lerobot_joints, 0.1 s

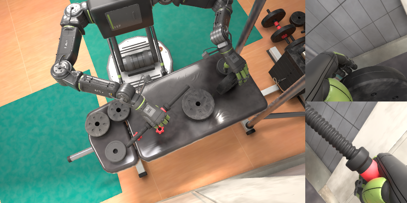R joints 97 20 -91 78 69 -35 39, 644 64 227, 25 33 -91, 77 51 39, 0, tips 12 58 113, 20 39 68, 5 38 68, -8 32 66, -18 31 64. L joints 21 65 -7 118 34 -79 49, 506 438 143, 25 10 -96, -88 -38 -27, 84, tips 15 3 124, 21 -96 125, 4 -96 126, -13 -97 122, -28 -97 106. Torso joints 215. Base. Camera 901 38 1268, -33 -1 -95, 26 96 -10
{"right_j1.pos": 96.8, "right_j2.pos": 20.4, "right_j3.pos": -91.1, "right_j4.pos": 78.2, "right_j5.pos": 69.4, "right_j6.pos": -35.5, "right_j7.pos": 39.1, "right_grip.pos": 0, "right_thumb_x.pos": 12.5, "right_thumb_y.pos": 58.3, "right_thumb_z.pos": 113.3, "right_index_x.pos": 19.7, "right_index_y.pos": 39.4, "right_index_z.pos": 67.7, "right_middle_x.pos": 5.3, "right_middle_y.pos": 37.5, "right_middle_z.pos": 67.6, "right_ring_x.pos": -8.5, "right_ring_y.pos": 31.9, "right_ring_z.pos": 65.8, "right_little_x.pos": -18.1, "right_little_y.pos": 30.5, "right_little_z.pos": 64.4, "left_j1.pos": 21.1, "left_j2.pos": 65.0, "left_j3.pos": -7.3, "left_j4.pos": 117.7, "left_j5.pos": 33.9, "left_j6.pos": -78.9, "left_j7.pos": 49.1, "left_grip.pos": 87, "left_thumb_x.pos": 15.2, "left_thumb_y.pos": 2.9, "left_thumb_z.pos": 124.3, "left_index_x.pos": 21.0, "left_index_y.pos": -96.2, "left_index_z.pos": 125.1, "left_middle_x.pos": 3.8, "left_middle_y.pos": -95.9, "left_middle_z.pos": 125.6, "left_ring_x.pos": -12.7, "left_ring_y.pos": -96.5, "left_ring_z.pos": 121.7, "left_little_x.pos": -27.9, "left_little_y.pos": -97.1, "left_little_z.pos": 106.1, "t1.pos": 214.5, "forward.pos": 0.0, "left.pos": 0.0, "turn_left.pos": 0.0}

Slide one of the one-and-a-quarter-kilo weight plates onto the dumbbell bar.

{"right_j1.pos": 96.9, "right_j2.pos": 20.4, "right_j3.pos": -91.1, "right_j4.pos": 78.2, "right_j5.pos": 69.6, "right_j6.pos": -35.6, "right_j7.pos": 39.0, "right_grip.pos": 0, "right_thumb_x.pos": 13.8, "right_thumb_y.pos": 84.3, "right_thumb_z.pos": 95.2, "right_index_x.pos": 19.2, "right_index_y.pos": 40.4, "right_index_z.pos": 62.2, "right_middle_x.pos": 6.5, "right_middle_y.pos": 38.7, "right_middle_z.pos": 61.7, "right_ring_x.pos": -9.3, "right_ring_y.pos": 33.3, "right_ring_z.pos": 62.1, "right_little_x.pos": -15.1, "right_little_y.pos": 31.7, "right_little_z.pos": 57.5, "left_j1.pos": 30.3, "left_j2.pos": 62.6, "left_j3.pos": -12.1, "left_j4.pos": 111.5, "left_j5.pos": 40.9, "left_j6.pos": -85.8, "left_j7.pos": 44.2, "left_grip.pos": 88, "left_thumb_x.pos": 14.9, "left_thumb_y.pos": 2.8, "left_thumb_z.pos": 124.4, "left_index_x.pos": 21.1, "left_index_y.pos": -96.9, "left_index_z.pos": 125.2, "left_middle_x.pos": 3.7, "left_middle_y.pos": -95.7, "left_middle_z.pos": 125.6, "left_ring_x.pos": -12.7, "left_ring_y.pos": -96.7, "left_ring_z.pos": 121.7, "left_little_x.pos": -27.8, "left_little_y.pos": -97.2, "left_little_z.pos": 106.3, "t1.pos": 214.6, "forward.pos": -0.2, "left.pos": 0.1, "turn_left.pos": 0.0}
